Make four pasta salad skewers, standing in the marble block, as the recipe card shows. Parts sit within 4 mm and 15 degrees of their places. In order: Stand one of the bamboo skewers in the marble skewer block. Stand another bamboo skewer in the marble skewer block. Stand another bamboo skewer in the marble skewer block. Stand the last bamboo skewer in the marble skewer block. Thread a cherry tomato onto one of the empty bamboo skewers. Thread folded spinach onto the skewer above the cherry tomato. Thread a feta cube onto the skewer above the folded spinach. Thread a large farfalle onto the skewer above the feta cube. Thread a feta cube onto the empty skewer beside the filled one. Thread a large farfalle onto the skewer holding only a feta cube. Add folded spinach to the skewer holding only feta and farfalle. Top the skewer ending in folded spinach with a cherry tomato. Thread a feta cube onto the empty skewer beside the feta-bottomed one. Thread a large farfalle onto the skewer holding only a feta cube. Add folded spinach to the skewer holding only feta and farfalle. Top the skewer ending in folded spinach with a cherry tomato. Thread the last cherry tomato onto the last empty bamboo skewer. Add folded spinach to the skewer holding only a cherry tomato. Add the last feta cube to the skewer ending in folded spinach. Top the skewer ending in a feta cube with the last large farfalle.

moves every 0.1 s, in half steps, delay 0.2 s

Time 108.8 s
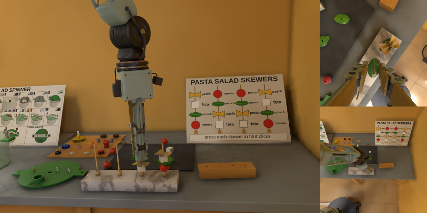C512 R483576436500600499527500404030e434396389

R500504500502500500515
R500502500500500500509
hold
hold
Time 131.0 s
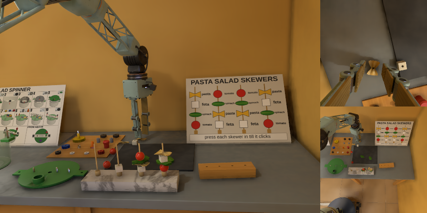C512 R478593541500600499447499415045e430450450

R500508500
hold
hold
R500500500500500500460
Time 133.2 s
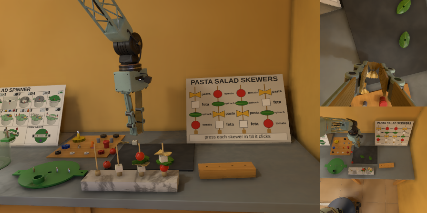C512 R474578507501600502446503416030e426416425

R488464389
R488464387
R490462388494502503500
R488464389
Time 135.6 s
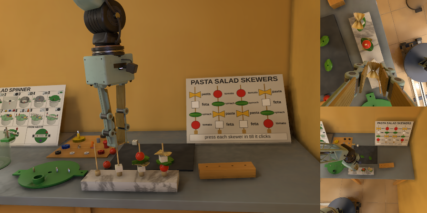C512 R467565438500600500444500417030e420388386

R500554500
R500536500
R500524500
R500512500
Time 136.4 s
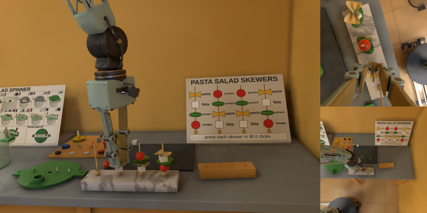C512 R467580438500600500444500417035e427394393

hold
hold
R500476500500502500500
R500450500500504500506
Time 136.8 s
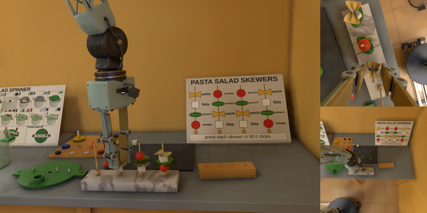C512 R467580438500600500444500417039e427394393

R500418500500512500500
R502402502500518500500
R516396514500524500500
R533408532498526502500
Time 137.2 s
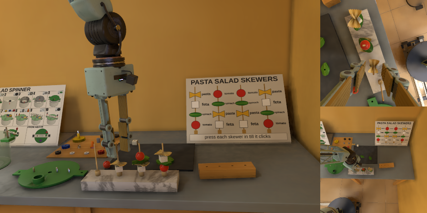C512 R467568438501600500439501421045e422389388

R556458555498526502500
R572510568498524502500
R577550574498524500500
R575568572500524500500
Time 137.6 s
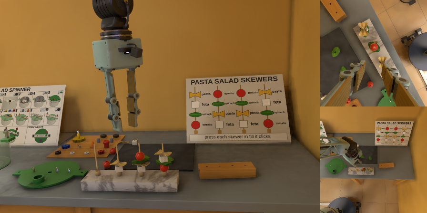C512 R475554446500600500426500433045e417385382

R568574569502526498500
R568578567504526497500
R566576565503526495500
R563572560503524495500
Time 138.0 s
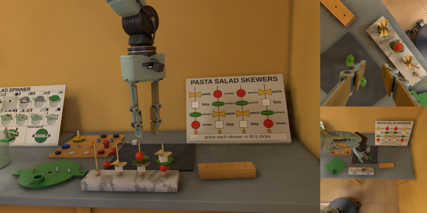C512 R492569462498600498414497449045e436403401

R551560549503518495500
R540550541503514495500
R528534528505508495500
R519524520505504495500
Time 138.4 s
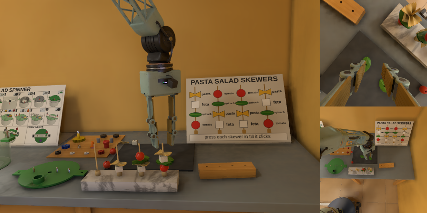C512 R503581473498600498408498462045e445416411

hold
R503506504502502498500
R500502500
hold
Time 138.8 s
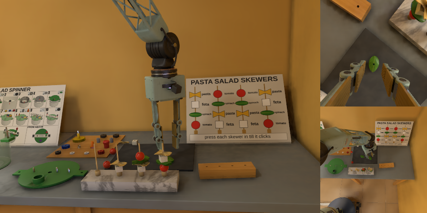C512 R506584475500600499407499464045e447419412

hold
hold
R498520500500498500500
R498540500
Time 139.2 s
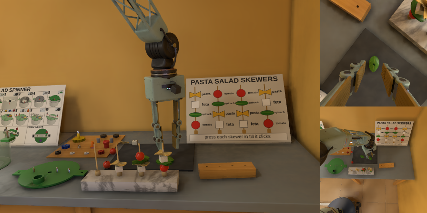C512 R506584475500600500407500464045e447419412

R498550502
R500540502
R500526500
R500516500
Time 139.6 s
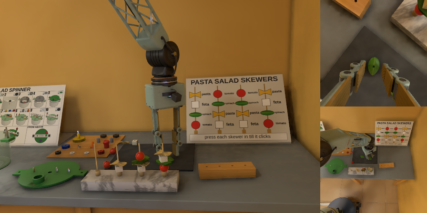C512 R505592475500600499407499463045e450423415

R500504500
R500500500
hold
R500500500500500500460
R500500500500500500460
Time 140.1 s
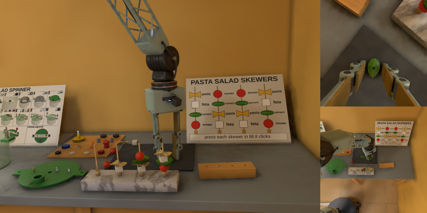C512 R505595475500600500407500463045e450424416

R500500500500500500460
R500500500500500500460
hold
hold
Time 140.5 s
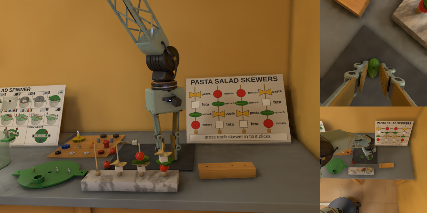C512 R505595475500600500407500463030e450424416

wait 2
R498484498500494500500
R495468495500488500500
R484458486500478500500
R475464477500470500500
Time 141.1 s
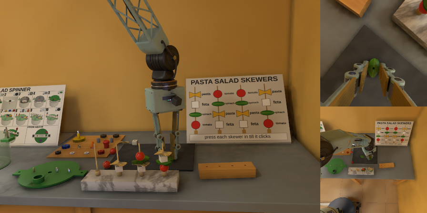C512 R505591475500600500409500459030e449422414

R467464470500464500500
R465462467498460502500
R463462467498460502500
R463462467496460503500
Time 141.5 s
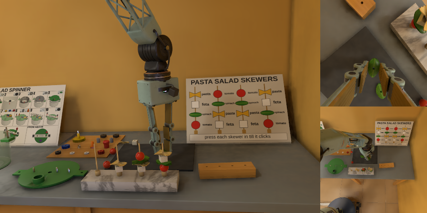C512 R499584469501600501422502438030e443413409

R463462467496460503500
R465466469498460502500
R467468468498460502500
R467466468498460502500
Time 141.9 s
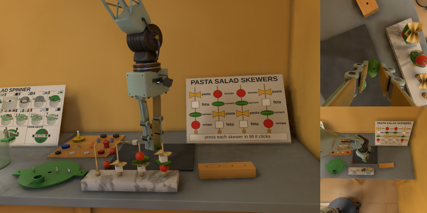C512 R492577463501600501440501420030e438407404

R465464467496462503500
R465464467496462503500
R463466467498460502500
R463468467498460502500
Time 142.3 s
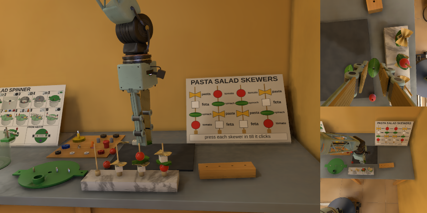C512 R484569456501600501468501405030e430397396

R463470467498460502500
R463472465496462503500
R460476463498462502500
R461480465498464502500
